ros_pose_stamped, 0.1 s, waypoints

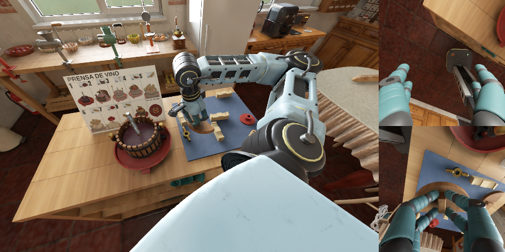R 329 -303 200, -2 -18 -98, 99 -11 0, 8, tips 19 -12 131, 19 12 131, -19 12 131, -19 -13 131. L 328 307 344, 0 0 -100, 0 -100 0, 112, tips 19 66 131, 19 -66 131, -19 -66 131, -19 66 131. Base. Head -44 52. Camera 107 -53 585, 44 -43 -79, -69 -72 0
right_pose: {position: {x: 0.3290, y: -0.3033, z: 0.1997}, orientation: {x: 0.743, y: 0.663, z: -0.070, w: 0.060}}
right_gripper: {position: 0.0080}
right_thumb: {thumb_x: 0.0190, thumb_y: -0.0121, thumb_z: 0.1306}
right_index: {index_x: 0.0186, index_y: 0.0122, index_z: 0.1309}
right_middle: {middle_x: -0.0186, middle_y: 0.0115, middle_z: 0.1306}
right_ring: {ring_x: -0.0186, ring_y: -0.0131, ring_z: 0.1306}
left_pose: {position: {x: 0.3282, y: 0.3069, z: 0.3444}, orientation: {x: -1.000, y: 0.000, z: 0.001, w: 0.001}}
left_gripper: {position: 0.1117}
left_thumb: {thumb_x: 0.0186, thumb_y: 0.0661, thumb_z: 0.1310}
left_index: {index_x: 0.0186, index_y: -0.0662, index_z: 0.1310}
left_middle: {middle_x: -0.0186, middle_y: -0.0661, middle_z: 0.1310}
left_ring: {ring_x: -0.0186, ring_y: 0.0661, ring_z: 0.1310}
base: {forward: 0.0000, left: 0.0000, turn_left: 0.000}
head: {pan: -0.768, tilt: 0.908}

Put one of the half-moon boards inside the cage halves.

right_pose: {position: {x: 0.3626, y: -0.1713, z: 0.2276}, orientation: {x: 0.456, y: 0.885, z: -0.047, w: 0.076}}
right_gripper: {position: 0.0000}
right_thumb: {thumb_x: 0.0189, thumb_y: -0.0002, thumb_z: 0.1256}
right_index: {index_x: 0.0186, index_y: -0.0065, index_z: 0.1220}
right_middle: {middle_x: -0.0186, middle_y: -0.0071, middle_z: 0.1218}
right_ring: {ring_x: -0.0186, ring_y: 0.0039, ring_z: 0.1225}
left_pose: {position: {x: 0.3276, y: 0.3071, z: 0.3446}, orientation: {x: -1.000, y: 0.000, z: 0.000, w: -0.001}}
head: {pan: -0.760, tilt: 0.907}
